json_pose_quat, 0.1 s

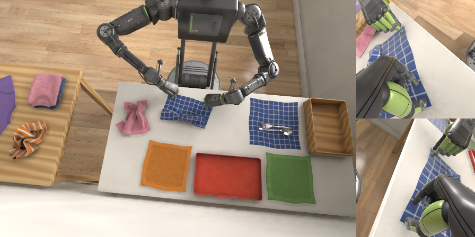R 373 -147 21, -1 1 -100, 17 99 0, 15, tips 15 26 124, 15 67 125, 6 44 74, -9 40 66, -21 39 60. L 419 88 20, 0 1 -100, 12 99 1, 14, tips 15 -27 124, 15 -67 125, 6 -44 75, -10 -40 66, -22 -40 60. Base. Camera 869 -60 1125, -29 -3 -96, -10 99 0
{"right": {"position": [0.373, -0.147, 0.021], "rotation": [0.003, -0.084, -0.996, -0.002], "gripper": 0.015, "thumb": [0.015, 0.026, 0.124], "index": [0.015, 0.067, 0.125], "middle": [0.006, 0.044, 0.074], "ring": [-0.009, 0.040, 0.066], "little": [-0.021, 0.039, 0.060]}, "left": {"position": [0.419, 0.088, 0.020], "rotation": [0.001, -0.062, -0.998, -0.006], "gripper": 0.014, "thumb": [0.015, -0.027, 0.124], "index": [0.015, -0.067, 0.125], "middle": [0.006, -0.044, 0.075], "ring": [-0.010, -0.040, 0.066], "little": [-0.022, -0.040, 0.060]}, "base": [0.000, 0.000, 0.000]}

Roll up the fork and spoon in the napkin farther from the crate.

{"right": {"rotation": [0.003, -0.085, -0.996, -0.003], "index": [0.015, 0.067, 0.126]}, "left": {"rotation": [0.001, -0.061, -0.998, -0.006], "index": [0.015, -0.068, 0.125], "little": [-0.021, -0.039, 0.060]}}
